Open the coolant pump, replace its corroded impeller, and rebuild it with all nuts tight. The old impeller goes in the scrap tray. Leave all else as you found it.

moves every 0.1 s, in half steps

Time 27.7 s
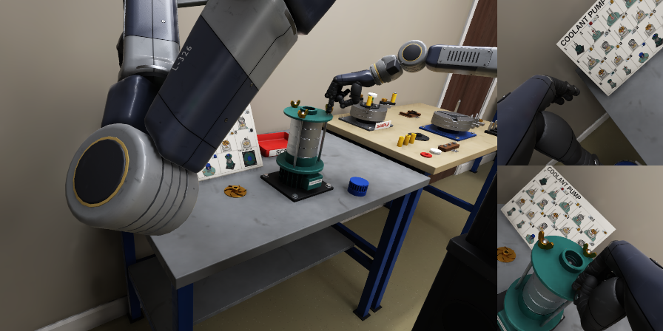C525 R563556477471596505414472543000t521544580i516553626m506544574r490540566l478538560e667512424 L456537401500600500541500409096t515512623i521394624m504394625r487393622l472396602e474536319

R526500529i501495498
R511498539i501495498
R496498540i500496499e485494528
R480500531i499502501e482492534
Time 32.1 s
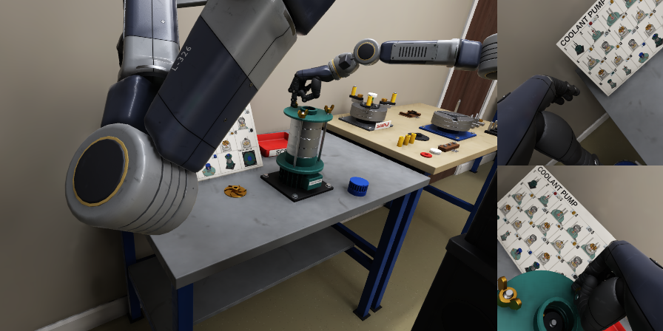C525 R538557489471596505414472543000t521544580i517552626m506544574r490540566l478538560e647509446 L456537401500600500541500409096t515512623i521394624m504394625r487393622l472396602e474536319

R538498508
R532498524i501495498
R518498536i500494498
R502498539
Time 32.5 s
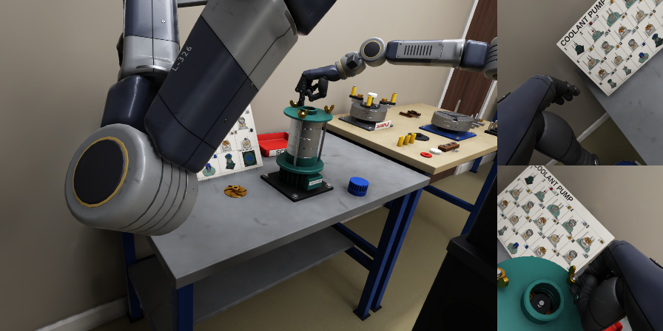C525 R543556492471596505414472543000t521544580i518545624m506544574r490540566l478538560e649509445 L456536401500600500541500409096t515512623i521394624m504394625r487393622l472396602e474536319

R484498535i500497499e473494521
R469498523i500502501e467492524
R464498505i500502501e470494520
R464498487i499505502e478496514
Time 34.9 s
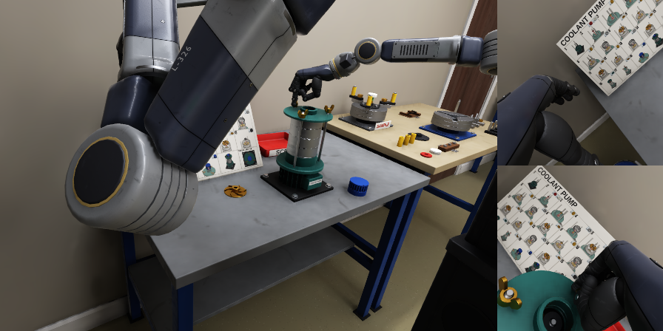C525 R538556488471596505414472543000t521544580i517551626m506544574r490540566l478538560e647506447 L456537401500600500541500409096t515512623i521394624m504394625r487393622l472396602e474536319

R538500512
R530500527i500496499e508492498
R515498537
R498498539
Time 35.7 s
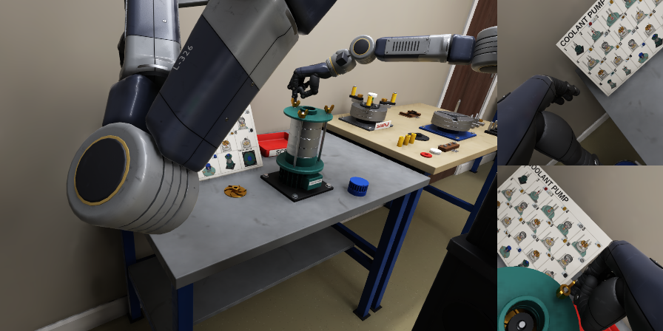C525 R536556497471596505414472543000t521544580i518544623m506544574r490540566l478538560e644506450 L456537401500600500541500409096t515512623i521394624m504394625r487393622l472396602e474536319

R475498468e491488509
R487496457i499505501e504494500
R507498456i499503501e518500491
R524498463e527498486
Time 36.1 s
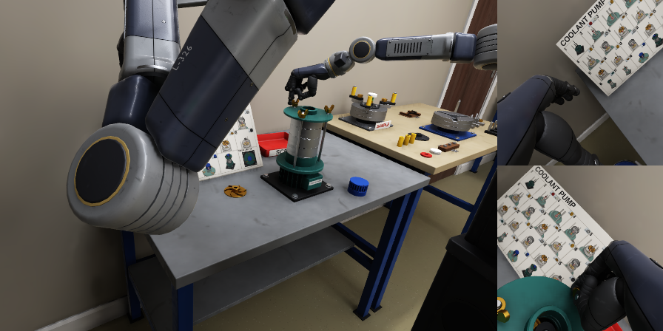C525 R535556490471596505414472543000t521544580i517551625m506544574r490540566l478538560e644504450 L456537401500600500541500409096t515512623i521394624m504394625r487393622l472396602e474536319

R534498478
R538498496
R534500514
R528500528
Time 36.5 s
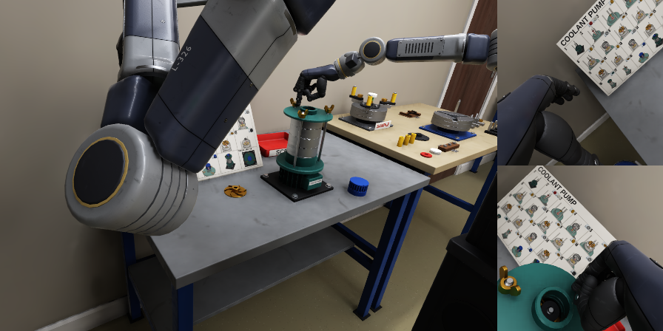C525 R541556490471596505414472543000t521544580i517551626m506544574r490540566l478538560e650504447 L456536401500600500541500409096t515512623i521394624m504394625r487393622l472396602e474536319

R515498542i500496499
R498498544i501496499
R478498532e470496520
R468498516e469492523
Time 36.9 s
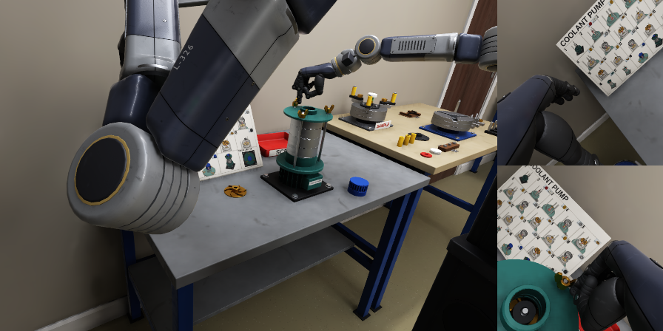C525 R540556497471596505414472543000t521544580i518543623m506544574r490540566l478538560e646504449 L456536401500600500541500409096t515512623i521394624m504394625r487393622l472396602e474536319

R463498499i499503501e472492519
R466498482e480490515
R475498465i499503501e492494506
R489498456i499503501e504496500
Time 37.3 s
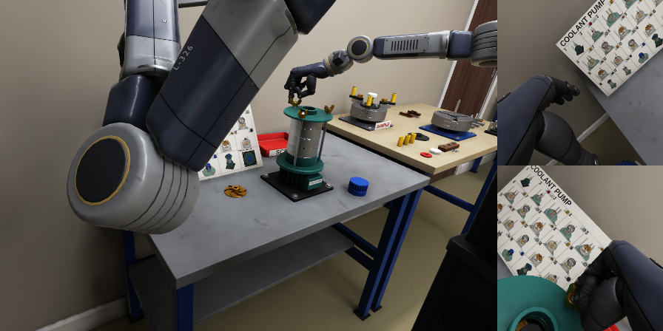C525 R534556494471596505414472543000t521544580i517547624m506544574r490540566l478538560e643503451 L456537401500600500541500409096t515512623i521394624m504394625r487393622l472396602e474536319

R508498458i499503501e518498491
R525498465e527496486
R536498482i499500500
R538498499i500499500
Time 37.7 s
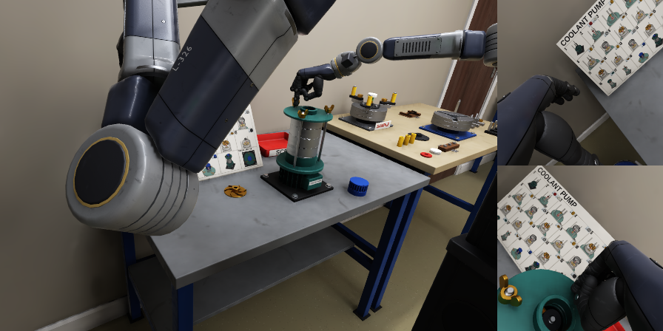C525 R539555488471596505414472543000t521544580i517549625m506544574r490540566l478538560e648502449 L456536401500600500541500409096t515512623i521394624m504394625r487393622l472396602e474536319

R529500517
R518500527
R507498519
hold
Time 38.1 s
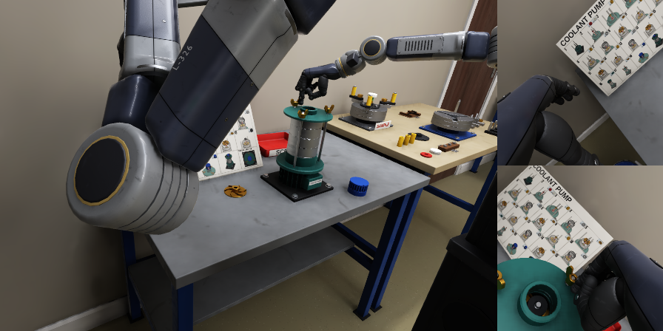C525 R542555493471596505414472543000t521544580i517548625m506544574r490540566l478538560e650502447 L456537401500600500541500409096t515512623i521394624m504394625r487393622l472396602e474536319

hold
hold
hold
hold
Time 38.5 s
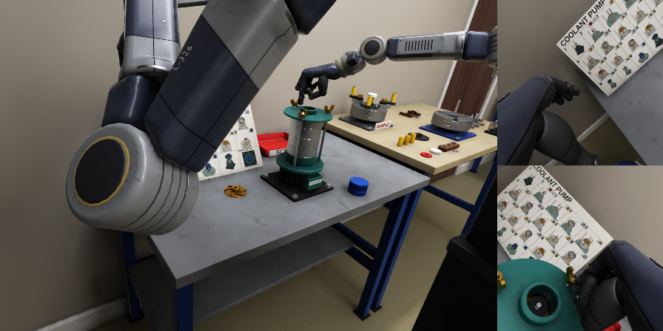C525 R542555493471596505414472543000t521544580i517548625m506544574r490540566l478538560e650502447 L456536401500600500541500409096t515512623i521394624m504394625r487393622l472396602e474536319

R502480499
R499462494
R495460473e507470505
R490470449e509470504
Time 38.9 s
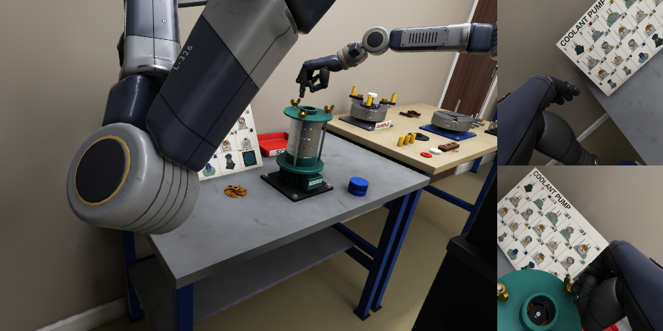C525 R542548489471596505414472543000t521544580i517548625m506544574r490540566l478538560e651498448 L456537401500600500541500409096t515512623i521394624m504394625r487393622l472396602e474536319

R482484421e508490498
R478498405
R481516420
R488534446
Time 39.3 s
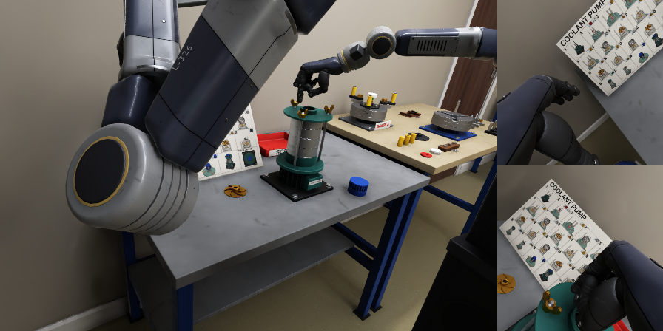C525 R537550472471596505414472543000t521544580i517548625m506544574r490540566l478538560e652502446 L456536401500600500541500409096t515512623i521394624m504394625r487393622l472396602e474536319

R494542471
R499538489
R501522497
hold
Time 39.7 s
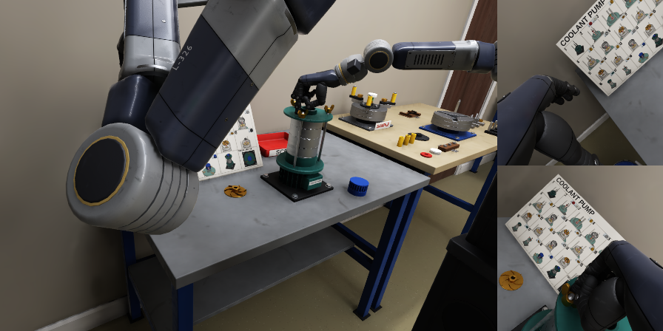C525 R537557470471596505414472543000t521544580i517548625m506544574r490540566l478538560e651509443 L456537401500600500541500409096t515512623i521394624m504394625r487393622l472396602e474536319

hold
hold
R494498485
R492500471
R502500465
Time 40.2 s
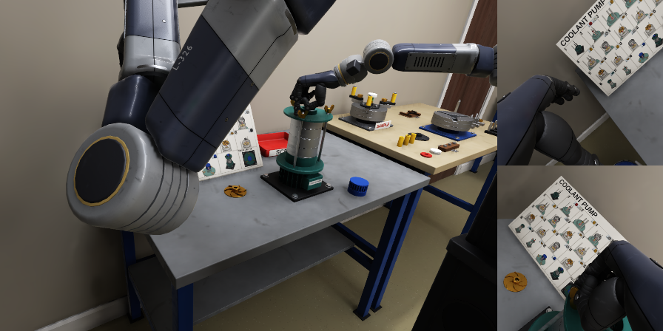C525 R536557466471596505414472543000t521544580i517549625m506544574r490540566l478538560e651511442 L456537401500600500541500409096t515512623i521394624m504394625r487393622l472396602e474536319

R519498468
R532498475
R537498490i500497499
R537498510e527462500
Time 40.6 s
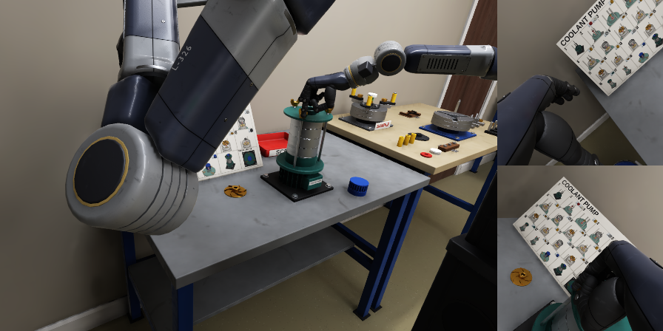C525 R542556463471596505414472543000t521544580i516552626m506544574r490540566l478538560e656512437 L456537401500600500541500409096t515512623i521394624m504394625r487393622l472396602e474536319

R531500525i501494498
R517500536i501494498
R499500541
R483498536i500497499
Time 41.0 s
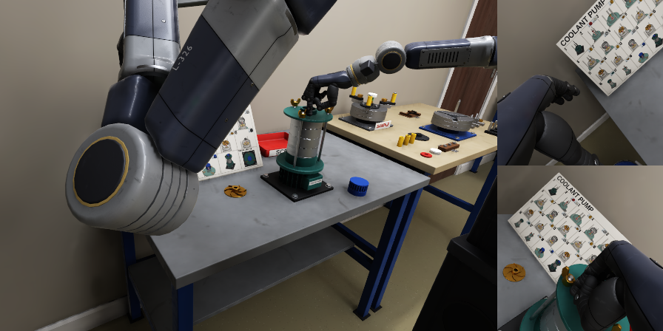C525 R544557470471596505414472543000t521544580i518543623m506544574r490540566l478538560e657504440 L456536401500600500541500409096t515512623i521394624m504394625r487393622l472396602e474536319

R472498524
R464498505i500502501
R464498487
R474498471i499505502
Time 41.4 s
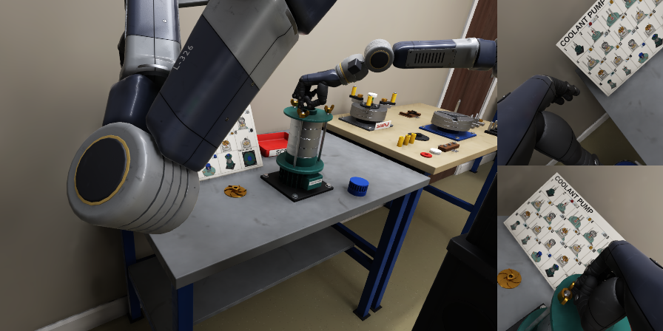C525 R537557471471596505414472543000t521544580i518544623m506544574r490540566l478538560e652507444 L456537401500600500541500409096t515512623i521394624m504394625r487393622l472396602e474536319

R484498456i499504501
R502496456i499504501
R518496461i499503501
R532498475i499504501
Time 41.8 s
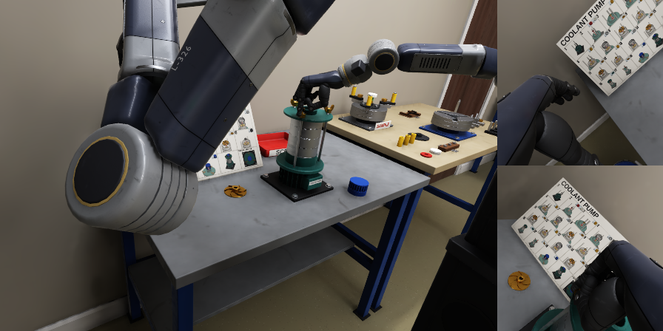C525 R538556463471596505414472543000t521544580i517551625m506544574r490540566l478538560e653512440 L456537401500600500541500409096t515512623i521394624m504394625r487393622l472396602e474536319

R538500491i500501500
R538500512e527460500
R529500526e517454511
R515500537
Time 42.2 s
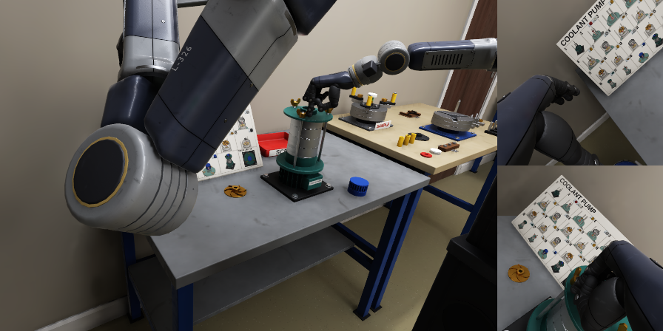C525 R544556466471596505414472543000t521544580i518547624m506544574r490540566l478538560e658506439 L456537401500600500541500409096t515512623i521394624m504394625r487393622l472396602e474536319

R498498539
R481498532i499503501
R467498519
R462498501i499504501
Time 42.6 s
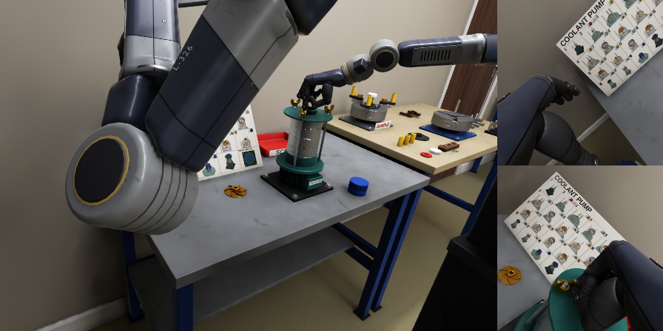C525 R540556472471596505414472543000t521544580i518545624m506544574r490540566l478538560e654503444 L456536401500600500541500409096t515512623i521394624m504394625r487393622l472396602e474536319

R465498484i499505502
R475498470
R486496460
R505498457i499504501
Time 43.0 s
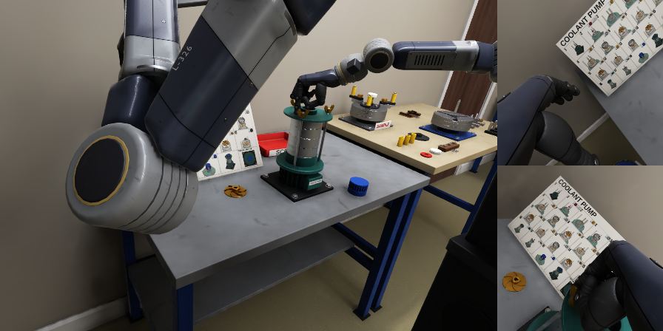C525 R536556467471596505414472543000t521544580i517549625m506544574r490540566l478538560e651509443 L456537401500600500541500409096t515512623i521394624m504394625r487393622l472396602e474536319

R521498462
R533498476
R537498494
R536500513
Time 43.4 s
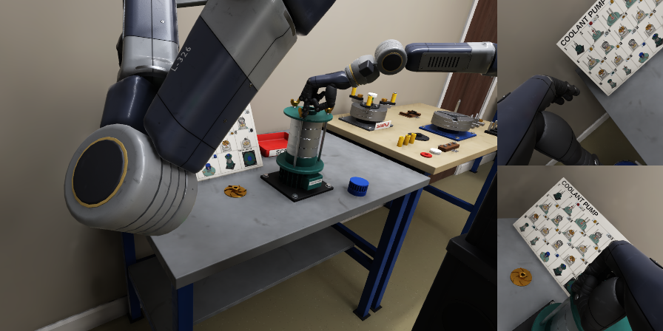C525 R541556463471596505414472543000t521544580i517551625m506544574r490540566l478538560e657510438 L456537401500600500541500409096t515512623i521394624m504394625r487393622l472396602e474536319

R528500528i500499500e514454511
R512500537
R496500540i499500500
R481498532i500501500
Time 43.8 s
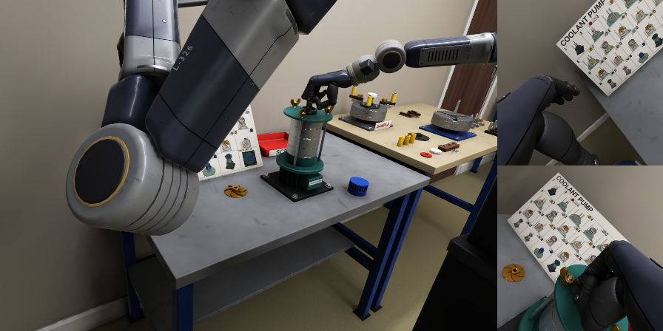C525 R544556470471596505414472543000t521544580i517546624m506544574r490540566l478538560e657502442 L456537401500600500541500409096t515512623i521394624m504394625r487393622l472396602e474536319

R467498519
R464498500i499503501
R465498484i499504502
R475498468
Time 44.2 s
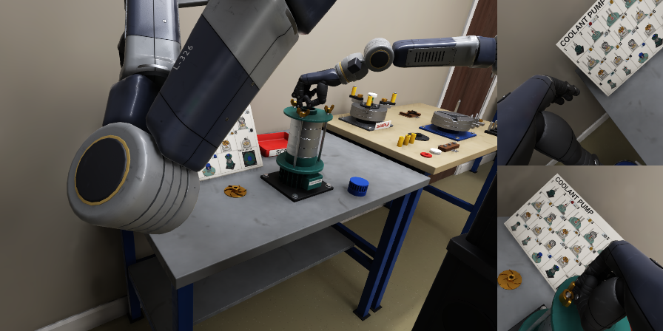C525 R537556471471596505414472543000t521544580i518546624m506544574r490540566l478538560e651505445 L456537401500600500541500409096t515512623i521394624m504394625r487393622l472396602e474536319

R488498459i499504501
R508498458i499503501
R524498463
R533498476
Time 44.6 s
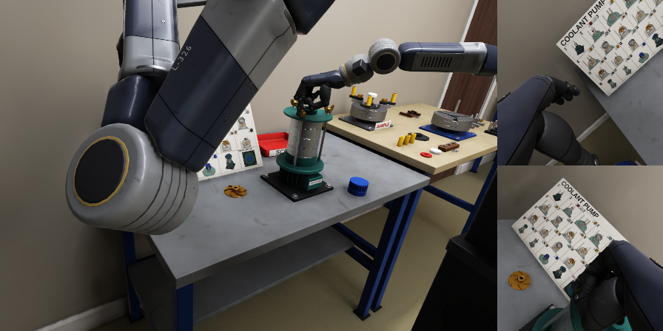C525 R539556463471596505414472543000t521544580i516553626m506544574r490540566l478538560e653511441 L456537401500600500541500409096t515512623i521394624m504394625r487393622l472396602e474536319

R538498496
R535498516i500498499e525458501
R526500529i500497499e514452513
R511500539i500496499
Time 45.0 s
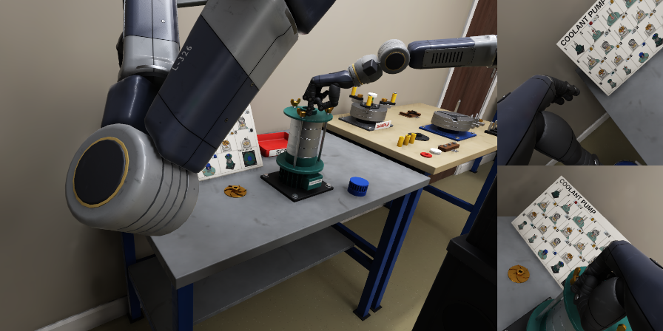C525 R544556466471596505414472543000t521544580i517548624m506544574r490540566l478538560e658504440 L456537401500600500541500409096t515512623i521394624m504394625r487393622l472396602e474536319

R496498540
R478498532
R466498517
R465498498i499504501
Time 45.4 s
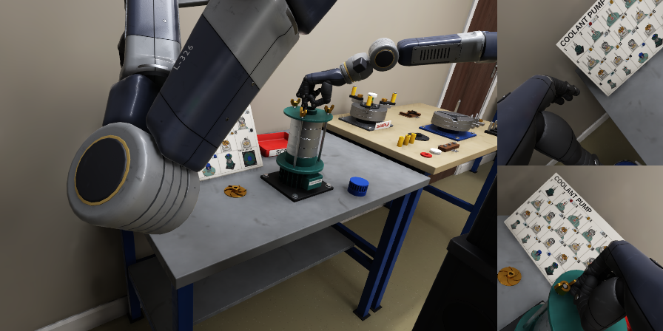C525 R541556471471596505414472543000t521544580i518544623m506544574r490540566l478538560e654501445 L456536401500600500541500409096t515512623i521394624m504394625r487393622l472396602e474536319

R467498483i499505502
R476498467i499504501
R490498458
R508498458i500501500
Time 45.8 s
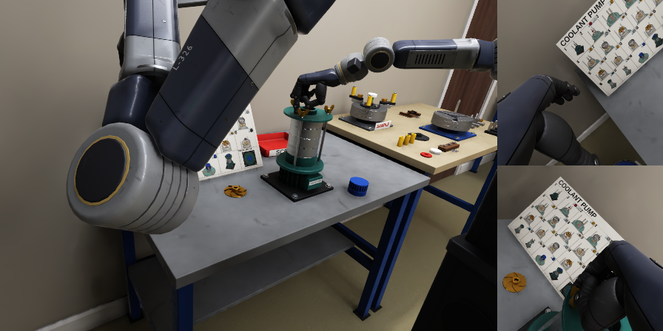C525 R536556467471596505414472543000t521544580i517550625m506544574r490540566l478538560e651508444 L456537401500600500541500409096t515512623i521394624m504394625r487393622l472396602e474536319

R524498463
R535498480i500497499
R538498500i500497499
R529500517
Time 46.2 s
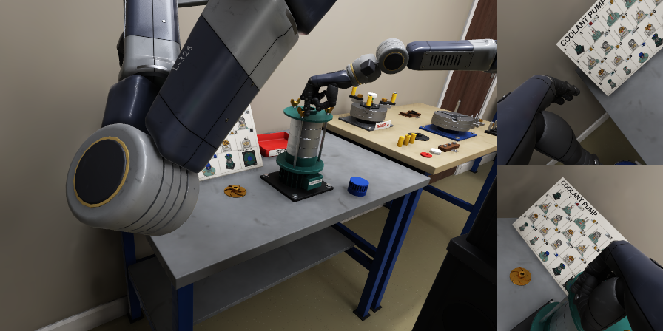C525 R543555463471596505414472543000t521544580i517547624m506544574r490540566l478538560e657508439 L456536401500600500541500409096t515512623i521394624m504394625r487393622l472396602e474536319

R516500528i500497499
R507500519
R503498505i500499500
Ri500501501
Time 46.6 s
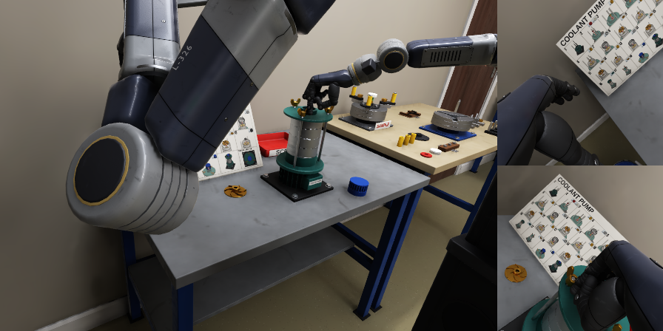C525 R544555467471596505414472543000t521544580i518546624m506544574r490540566l478538560e658503440 L456537401500600500541500409096t515512623i521394624m504394625r487393622l472396602e474536319

Ri500502501
hold
hold
R501502497
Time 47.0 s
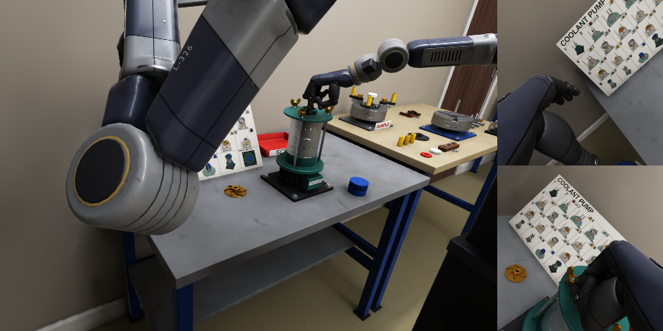C525 R544555467471596505414472543000t521544580i518547624m506544574r490540566l478538560e658503440 L456536401500600500541500409096t515512623i521394624m504394625r487393622l472396602e474536319

hold
hold
hold
R503474496e502478508
R501450497e503460514
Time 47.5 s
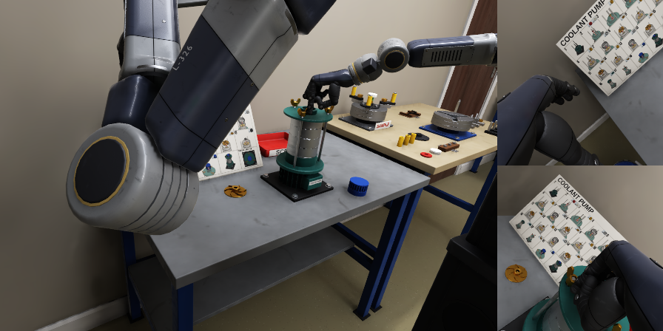C525 R544554467471596505414472543000t521544580i518547624m506544574r490540566l478538560e659501441 L456537401500600500541500409096t515512623i521394624m504394625r487393622l472396602e474536319

R501442497
R501446497
R501468497
R501490497
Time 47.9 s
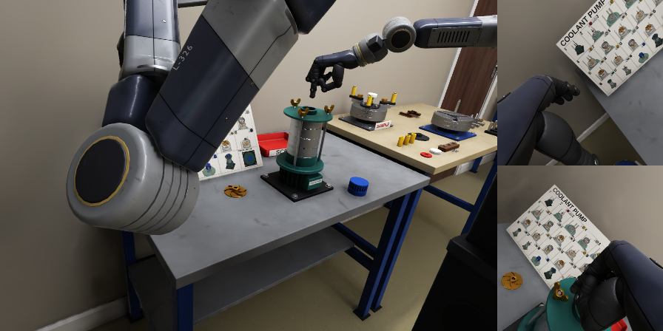C525 R544543466471596505414472543000t521544580i518547624m506544574r490540566l478538560e659494443 L456537401500600500541500409096t515512623i521394624m504394625r487393622l472396602e474536319

hold
hold
Rt500500502i499503501m500500501
Rt499498517i499518504m500501511
Rt497481538i501533504m499510532
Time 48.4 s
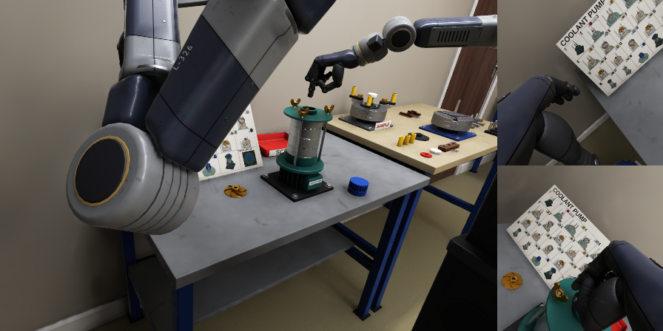C525 R544543466471596505414472543000t521544586i517553626m506544578r490540566l478538560e659494443 L456537401500600500541500409096t515512623i521394624m504394625r487393622l472396602e474536319

Rt495458539i503545500m499539546l501501500
Rt495449523i505538497m501559536
Ri506528495m502546516
Rt499482498m501526502
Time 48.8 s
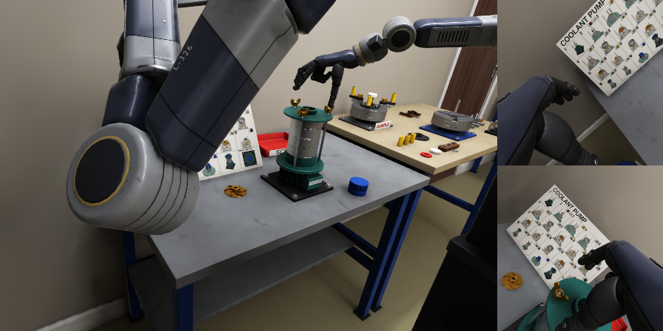C525 R544543466471596505414472543093t515492624i523600626m506600626r490540566l478539560e659494443 L456537401500600500541500409096t515512623i521394624m504394625r487393622l472396602e474536319

hold
hold
R494500496498522492500t500504501i500498500m500496499
R487500497494546485500t500511501i500490500m500488499
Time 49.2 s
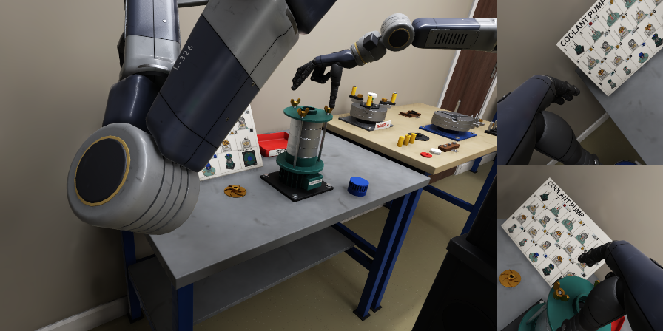C525 R544544466476597507418476552095t515491624i523599626m506603625r490540566l479539560e658498443 L456536401500600500541500409096t515512623i521394624m504394625r487393622l472396602e474536319

R484498499494556483500t500513501m500489500e429554532
R485502501493556481500t500512500i500494498m500487500e416528546
R487506500491556482500t500511500i500492499m500488500e407518546
R487506500490556485500t500512500i500488500m500488500e402512541
